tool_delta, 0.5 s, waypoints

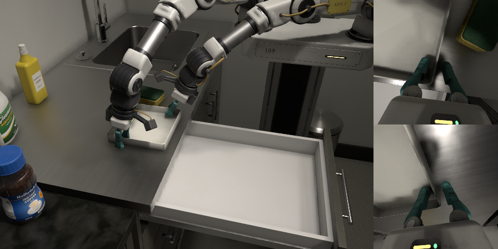R -179 578 737, -16 99 4, -25 0 -97, 24. L -48 577 888, -44 89 12, 25 0 97, 24. Camera 1400, 0 58 81, 100 0 0

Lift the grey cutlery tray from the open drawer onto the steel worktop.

R496495468499500501500 L511502469500500500500
